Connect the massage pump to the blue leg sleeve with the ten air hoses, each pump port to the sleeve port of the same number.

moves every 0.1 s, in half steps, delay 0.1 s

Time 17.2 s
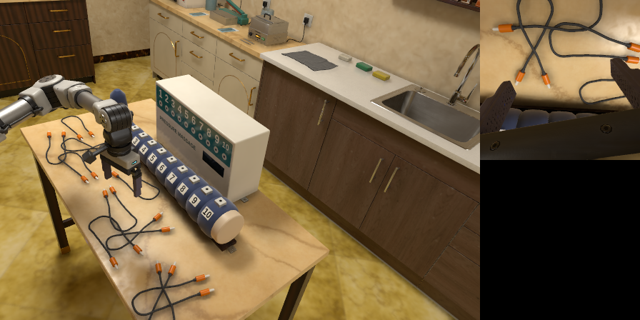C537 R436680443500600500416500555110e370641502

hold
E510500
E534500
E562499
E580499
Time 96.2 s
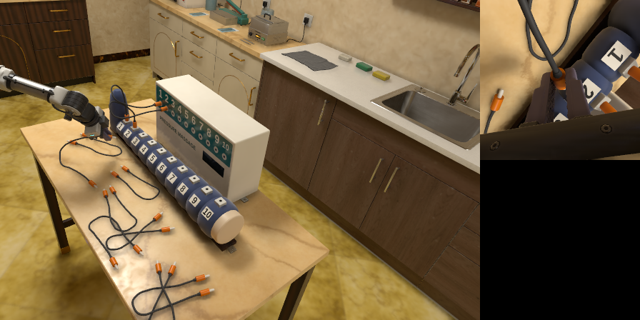C537 R399698531523584549491452587013e295633507

R501456456528542566500e607400519
R501456456523540569500e613412512
R503456456519538571500e609448511
R506456458513536574500e610466506
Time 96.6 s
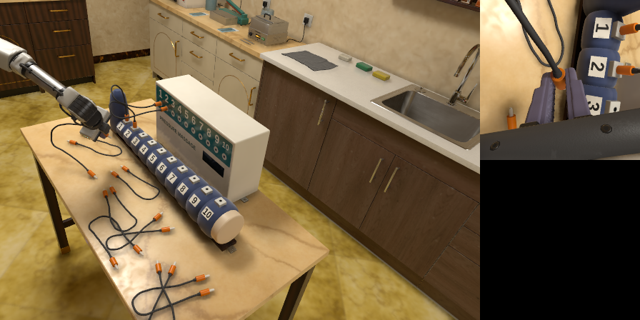C537 R399688520497577564548445569013e322609512

R511460465509534576500
R519462474508532577500
R530468486505530575500
R548484514500522562500
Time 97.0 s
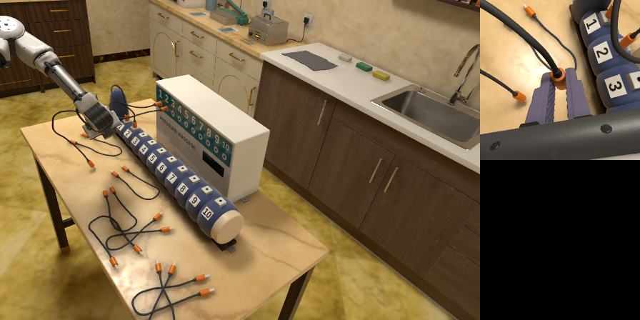C537 R402681514477567571581473552013e340604511

R562500542498514546500
R565512560499508526500e563518493
R561518564498506512500e545520496
R553518558e534520497
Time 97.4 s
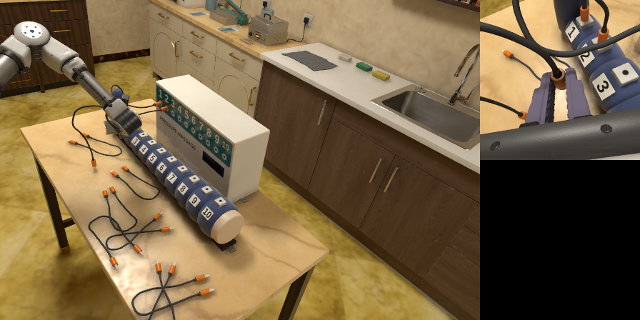C537 R414682523465558573590499544013e359604508

R541516545499502502500
R522510527
hold
R502500501501500498500
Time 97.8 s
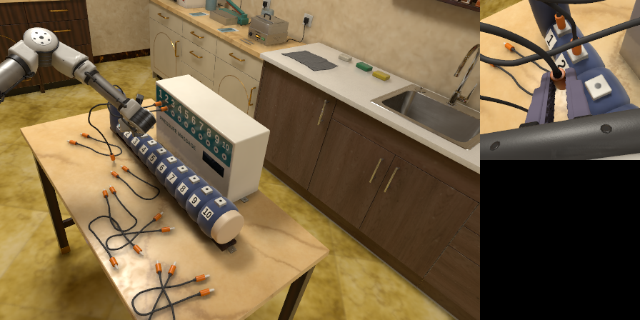C537 R422684531465558573590501543013e364608508

hold
R500500500
hold
hold
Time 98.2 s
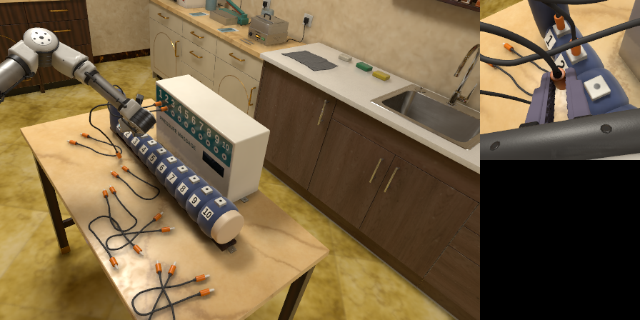C537 R422684531465558573590500543013e365608508

hold
R521502510
R541506519502500501500
R549510520
R543510518
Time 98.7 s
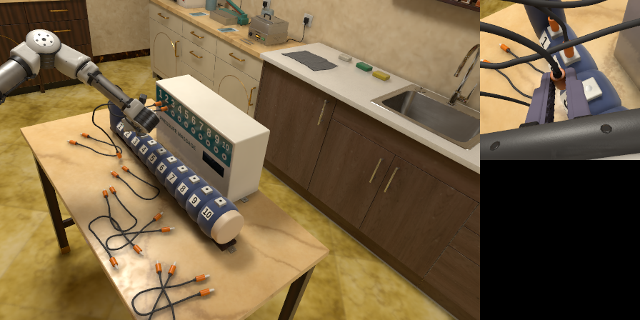C537 R426684533465558573590500543013e368610507

R527512512
R510518506
R504518501
R502518501
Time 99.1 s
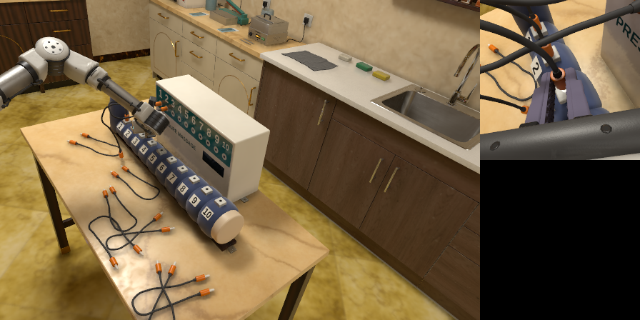C537 R432688536465558574590501543013e373615507

R500518500
R500520500
R503522500e503506500
R503524500e503506500
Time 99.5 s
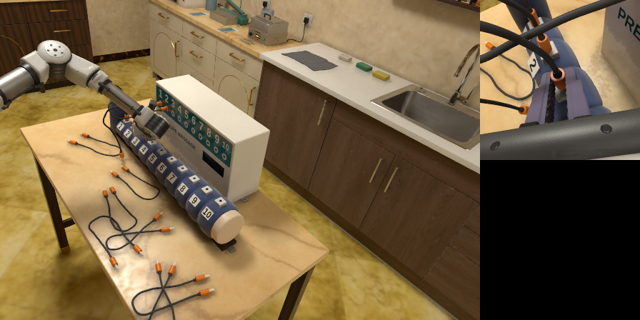C537 R432690536464557574590501543013e373616507

R503526500497502497500
R503532500494502498500
R503536500
R503538500
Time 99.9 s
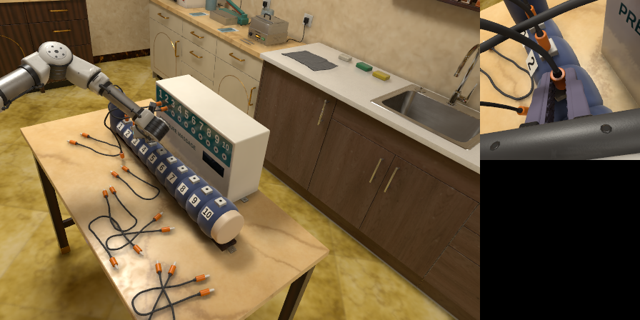C537 R431692536464557574590500543014e374617507

R503536500493502496500
R503534500
R503526500491502498500
R504514498493502499500
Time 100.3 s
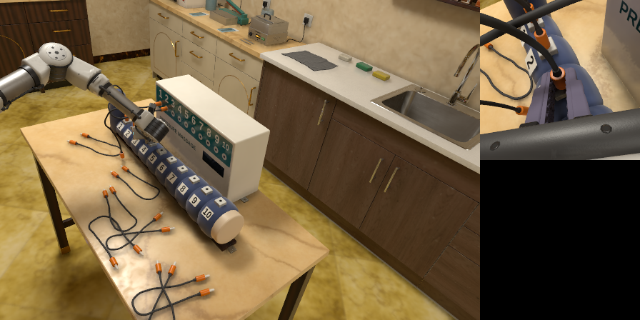C537 R431693536465556575590499543013e374618507

R504506498494502500500
R504500498497500500500
hold
hold
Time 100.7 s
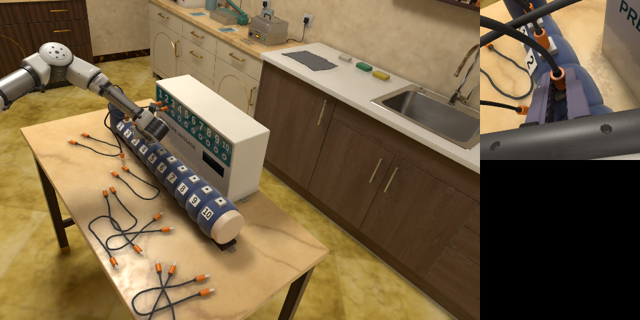C537 R431693536464557574590500543014e374617507

R504498498498502499500
R504496498498502499516
hold
hold
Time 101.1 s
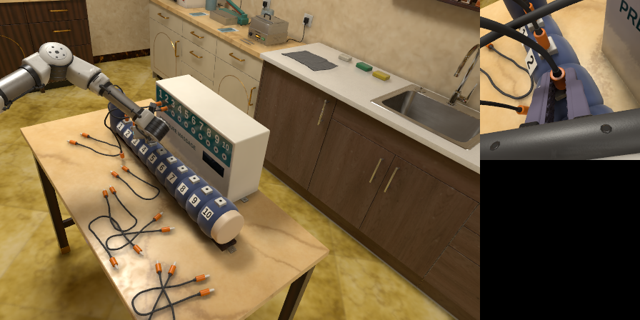C537 R431693536464557574590501543014e374617507

hold
hold
hold
R500500497
R505496488
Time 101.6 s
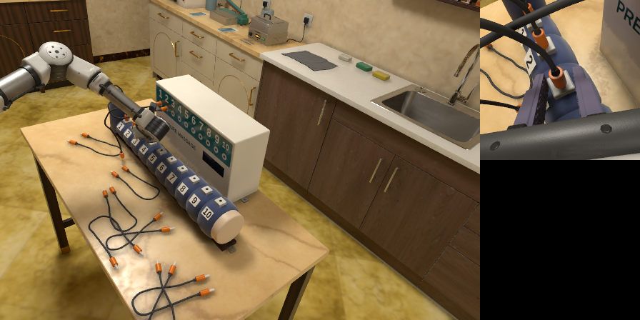C537 R432692536465557574590500543030e374617507

R508494472500502500500
R496496452500510500500e498482496
R478502439498522499500e480472502
R448518441497534500500
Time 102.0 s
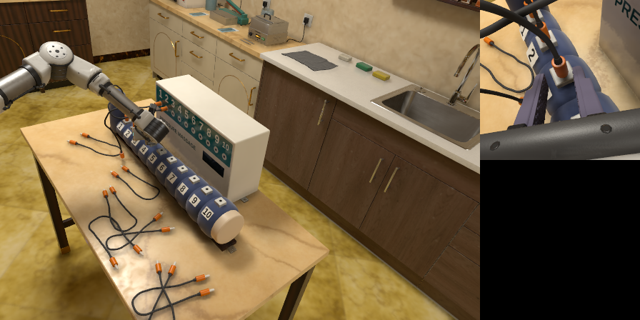C537 R432692530467558575592500540030e374616506

R422534450499544502500
R413550461500552503500
R422560468503554503500e429504522
R449564486503548503500e438530524
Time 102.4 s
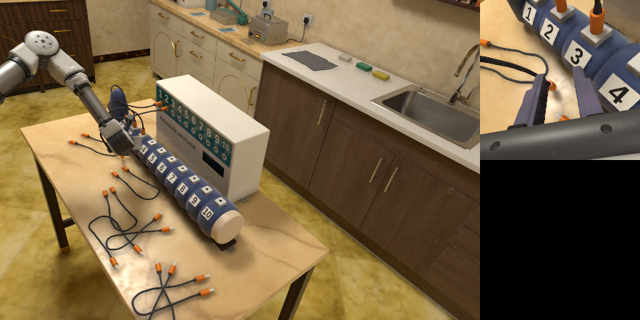C537 R416699518495557582600501505030e358611511

R476560501503538503500e449546523
R492536506503522503500e474532512
hold
hold
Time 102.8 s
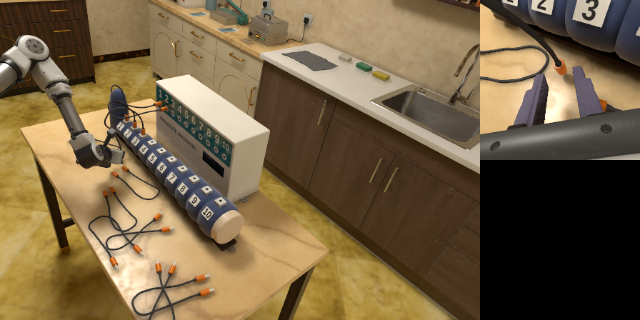C537 R411709518513555582599502483030e352617514

R502500501
R502504504498500499500
R500516516498504496500
R500528528498506493500e461524512
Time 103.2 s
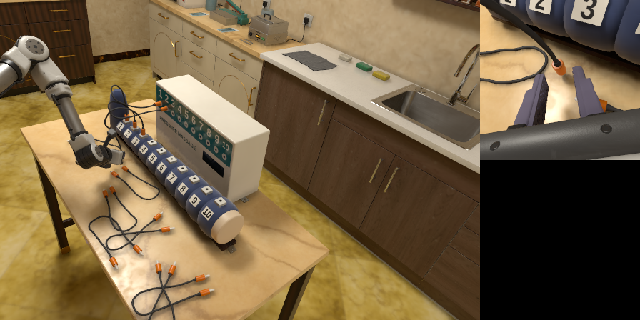C537 R411709518513555582598502482030e352617514

R501530533498504493500e454538514
R504526529498502496500e465534510
R505520525e486518504
R503516521
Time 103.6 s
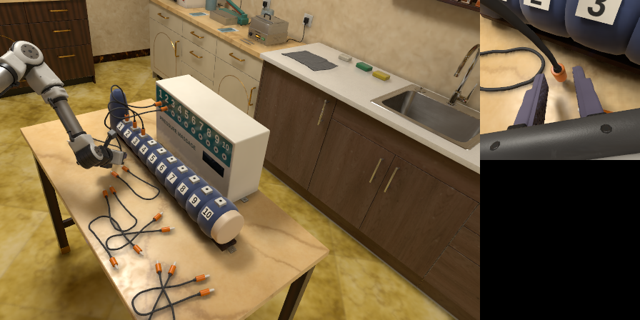C537 R412715524518556581598498480030e345623516

R502508513
hold
R500500500
R498500499500502500470
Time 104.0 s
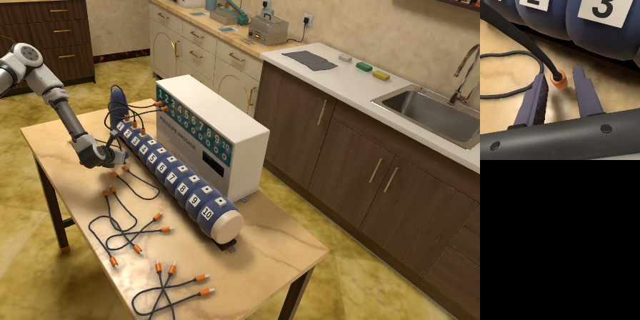C537 R412717527518556581598498480030e344624516

hold
R500500500
hold
hold
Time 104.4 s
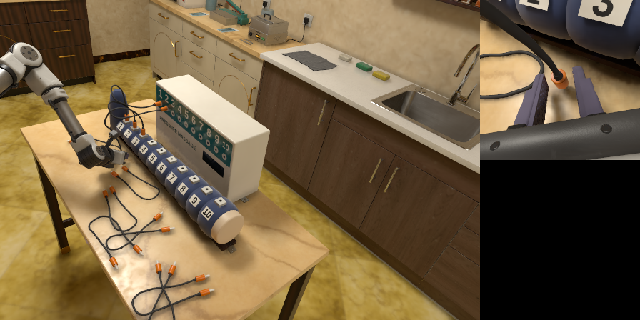C537 R412717527519556581598498479030e344624516

hold
hold
hold
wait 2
R498482496498496493500
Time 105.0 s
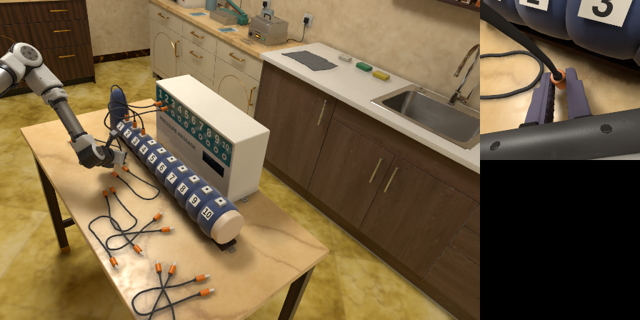C537 R412717527519556581598498479014e344624516

R498460490496492486500
R495438488489486473500
R496428486482478456500
R498430487477470444500
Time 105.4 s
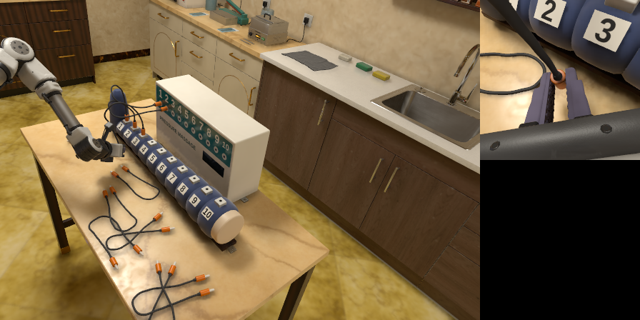C537 R412707525521557579598483487014e338621515

R500438487473466438500
R502446488472464437500e423526492
R501452490469462437500
R501454490468462439500
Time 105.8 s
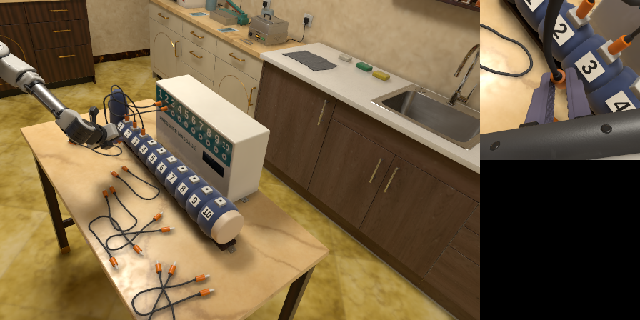C537 R412694523528562573580443517014e321623514

R500454487467460440500
R500454487464458441500
R502456488462458442500e456562484
R502456491463458445500e466562484
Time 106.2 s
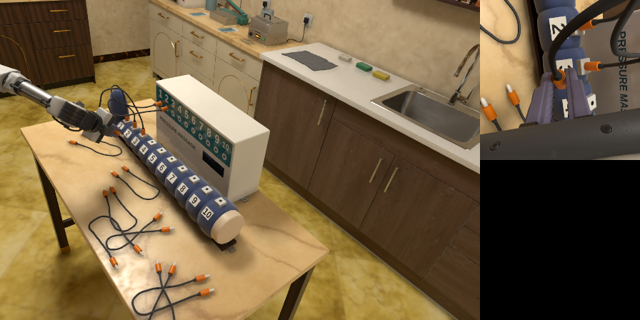C537 R412684520535567566540426554014e307634512

R505456491461458447500e478562486
R509458492459456447500e492566488
R515456494457456448500e505562491
R523458498458454451500
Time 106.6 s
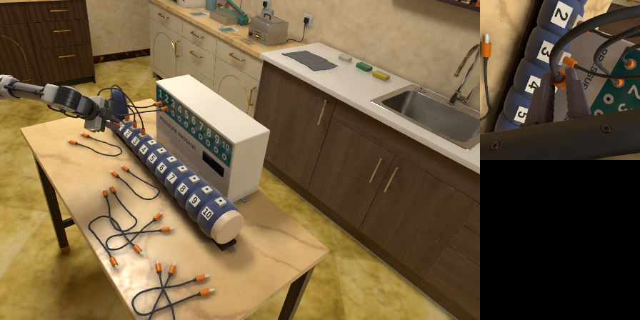C537 R413675518543570557491440580014e302648509

R533460501456454453500
R554466514457456458500
R573476525458460462500e574530515
R590490536466466469500
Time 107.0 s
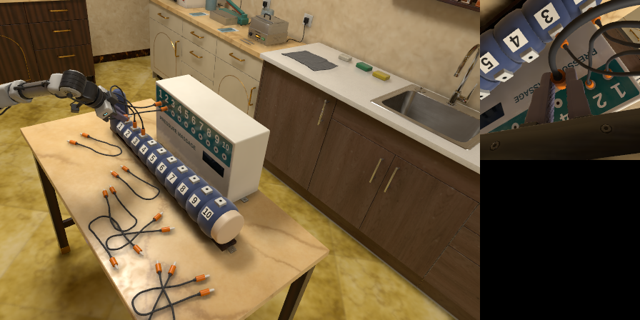C537 R424666521549573548447481583014e314660510

R595502546475474477500
R590518552484484484500
R575528553494492492500e553504505
R556532545
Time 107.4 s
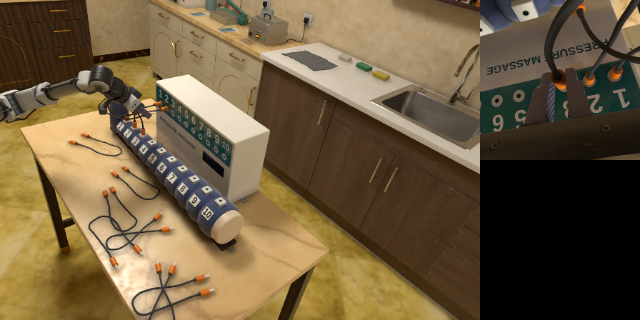C537 R440668530552573544435500576014e327663512

R540526534
R521516518
R508506506
hold
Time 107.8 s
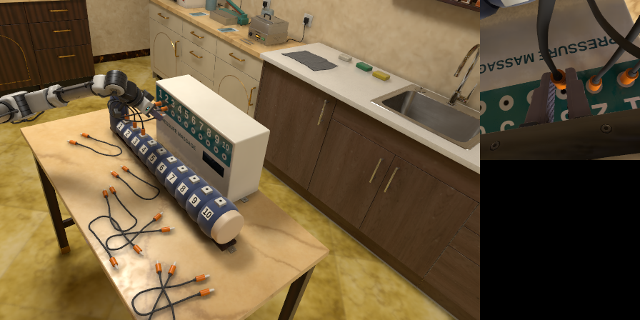C537 R447673536552573545435500576014e333664512

hold
R515498510499500502500
R529498519496500502500
R529500519
R520500514
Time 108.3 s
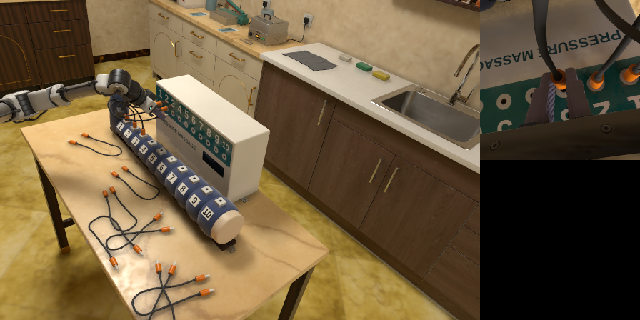C537 R450672537551574544435500576014e336663513

R512498513
R511498512
R514500512
R514500512
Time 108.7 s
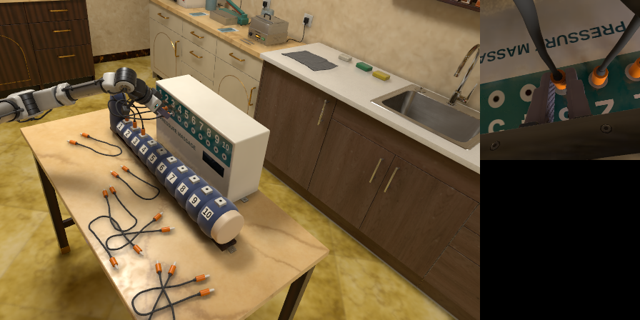C537 R454672540551574543435501576014e340662513

R514500514503500500500
R516500516e509492502
R517500517503500497500e506490502
R522500521504500495500e510496501
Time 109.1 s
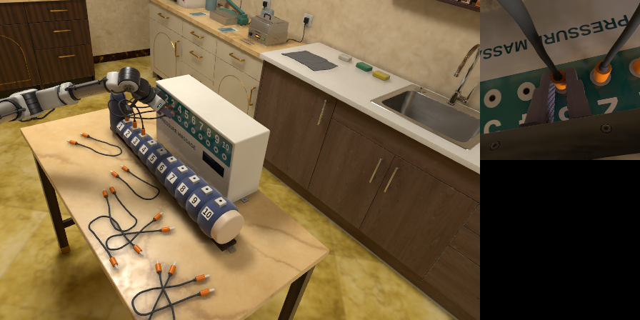C537 R456672542551575543435500576014e342660513

R525500523
R526500525505500494500
R523500525
R522500524
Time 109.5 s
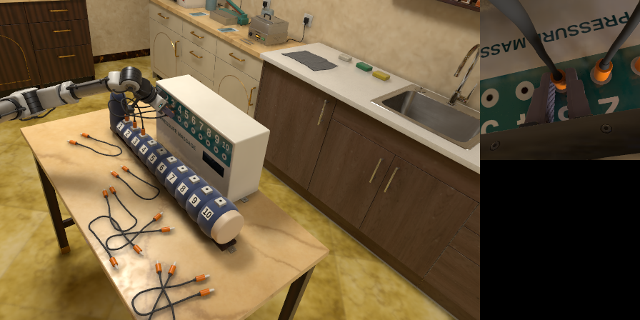C537 R457673542551574543436500576014e342660513

R517500517504498495500
R509500511503498497500
R503500505
R499500502501500498500
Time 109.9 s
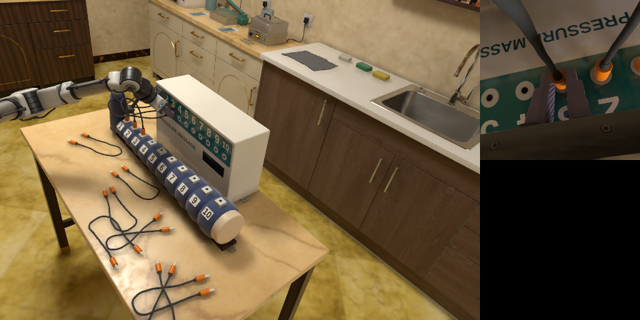C537 R457673542551575543435500576014e342660513

hold
R499498502
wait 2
R497498500
R496498499500500500515
R494498498
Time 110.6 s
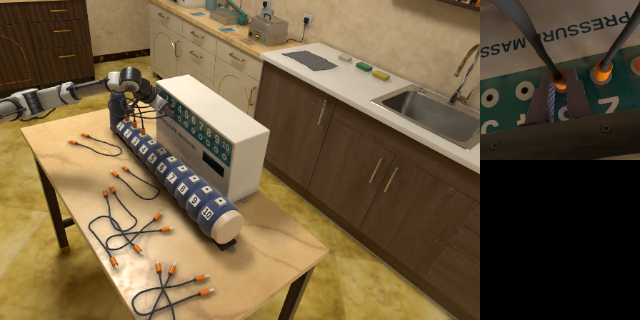C537 R457673542551574543436500577014e342661513

hold
hold
hold
hold
R501498498499500502500
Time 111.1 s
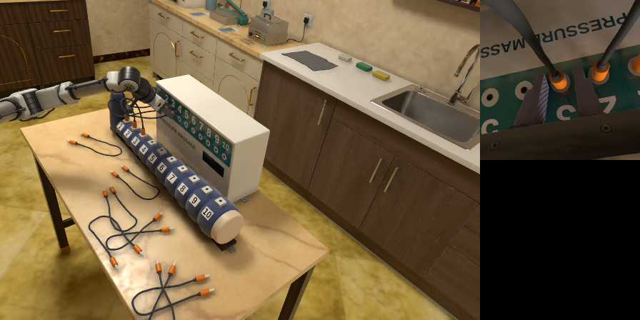C537 R456672542551574543436500576029e341661513

R495478496490498512500
R488452493479498524500e539434512
R480426486469500537500e558402512
R476410479460500545500e576388504
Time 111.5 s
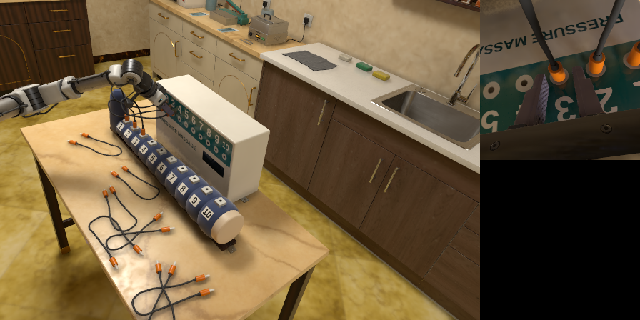C537 R455668542544581538435500576029e345654514

R472402474456500549500
R468402470457498550500e575356479
R454416458465490544500e539358478
R436432446476480538500e496382481
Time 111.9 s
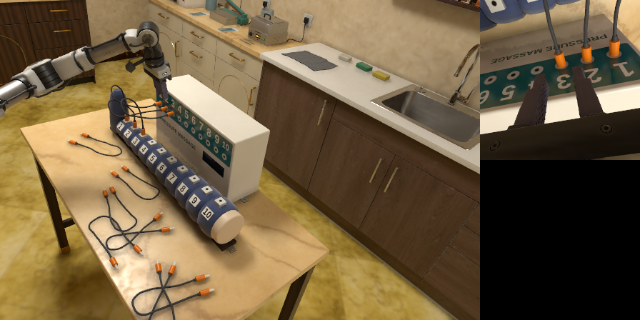C537 R448647535509599508435500576029e362621512

R422472429492472525500e444414495
R414506419508466512500e401422500
R408528414515462507500e388444500
R409534413517460504500e405466498
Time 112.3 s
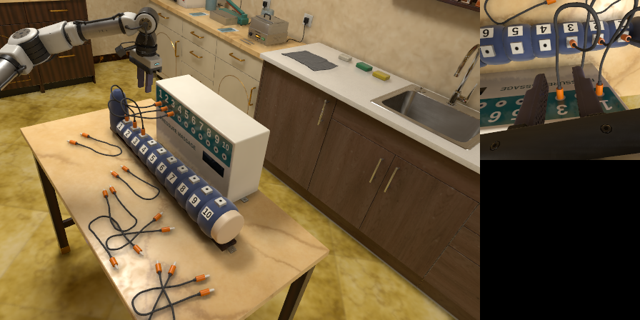C537 R432642520493600506421491561029e346605511

R419550416521456502500e426482498
R434568423526450501500e450484494
R455590439530444499500e485508503
R475606452531440497500e518518507
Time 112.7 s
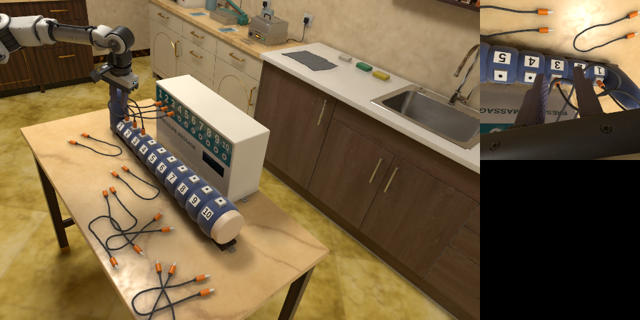C537 R418651505487598517408482534029e336601510

R496616468534442494500
R505618478535444493500
R510618482535446490500
R512620486534450487500e577540502
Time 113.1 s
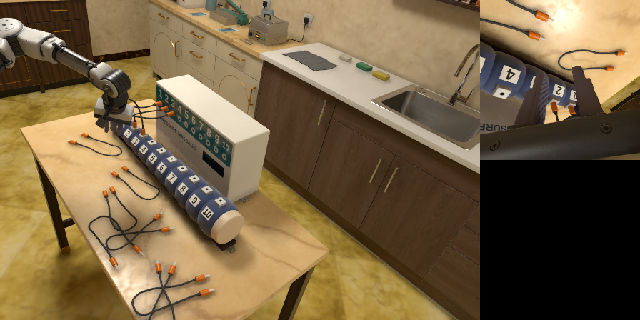C537 R415674498480592533402482489029e344606511

R509622492532458487500e576536496
R504622495527466489500e568544497
R500604500518478491500e551554499
R499582502510488495500e530548502
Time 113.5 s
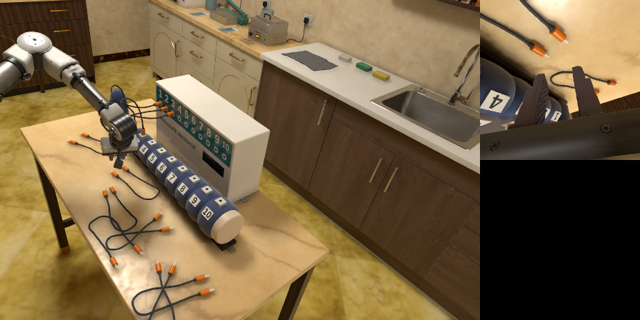C537 R417700496474585545410496456029e360614511

R499546502
R499516502
hold
hold
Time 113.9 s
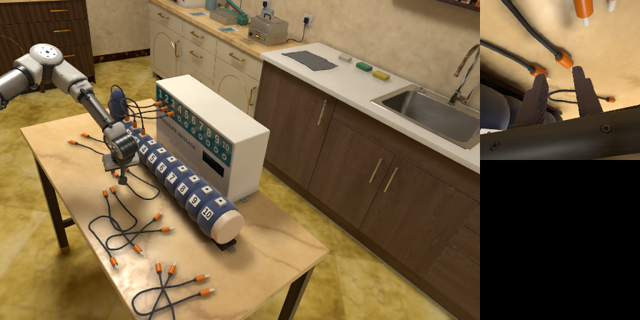C537 R416711496473584547413500451029e364621511

hold
hold
R491520508503496503500
R479538516506492505500
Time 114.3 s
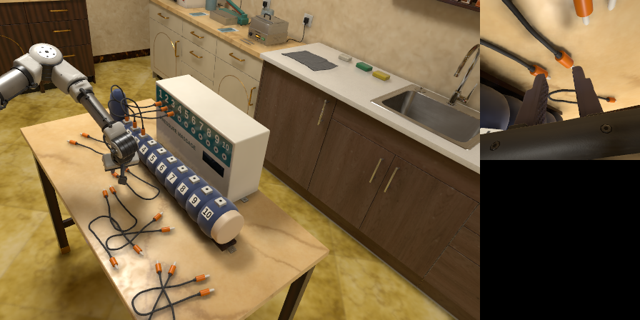C537 R416712497472583548413500450029e364622511

R477544518503494505500
R483536517502496504500
R487528515502498501500e499510502
R491524514
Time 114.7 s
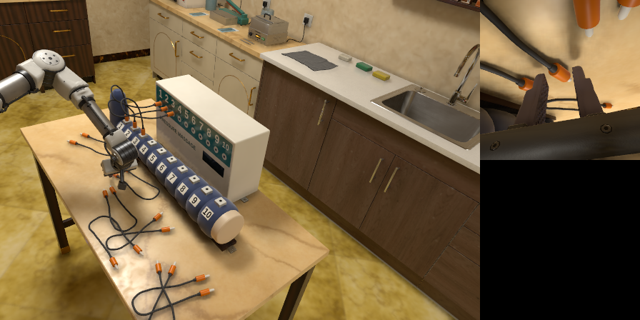C537 R412720500468581548415498447029e364626512

R495514509
hold
R497504503500500500471
hold
hold
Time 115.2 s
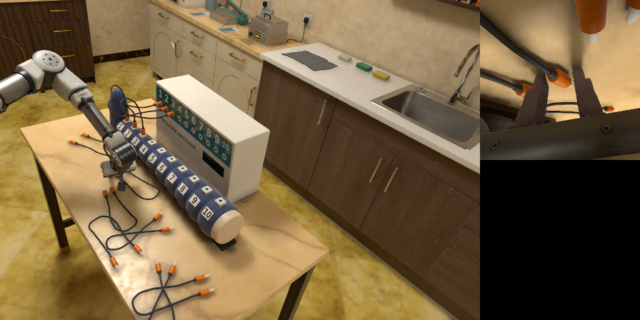C537 R412721502469582549415499447029e363627512

hold
hold
hold
hold
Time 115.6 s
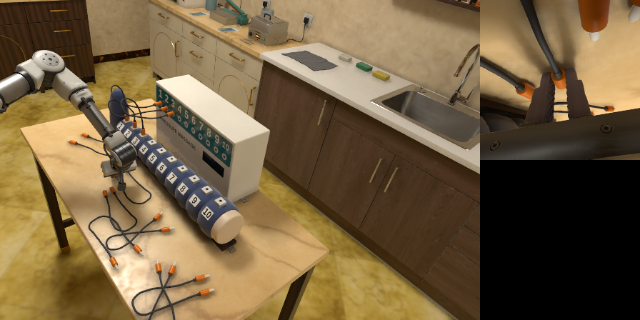C537 R412721502469581549415499447014e363627512

hold
R497486500495510509500
R497466500493524518500
R500444500487542528500
R503436500485554537500e503442490
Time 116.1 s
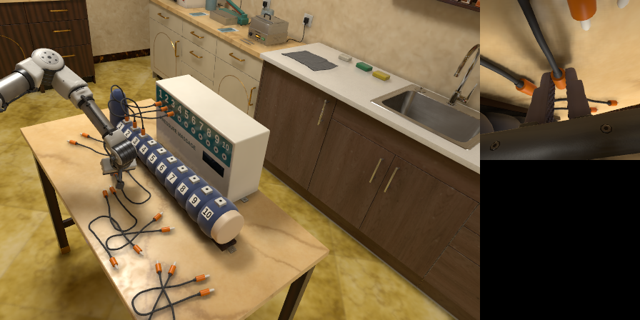C537 R411718502468581549411493454014e363624512

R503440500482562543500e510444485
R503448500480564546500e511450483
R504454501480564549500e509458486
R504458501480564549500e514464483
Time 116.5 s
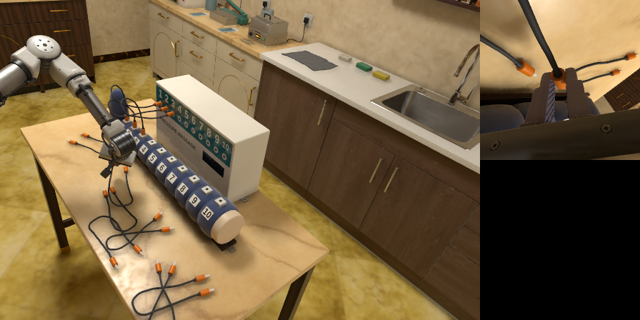C537 R412706502468578554407463497014e364613509

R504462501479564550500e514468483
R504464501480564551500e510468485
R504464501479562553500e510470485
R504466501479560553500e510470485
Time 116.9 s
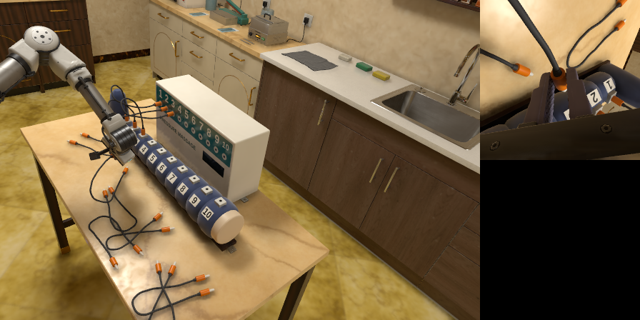C537 R413698502467574559435437543016e366606506

R506464502480560554500e500492497
R503466503479560556500e496502502
R505466504478558557500
R506466505478558557500
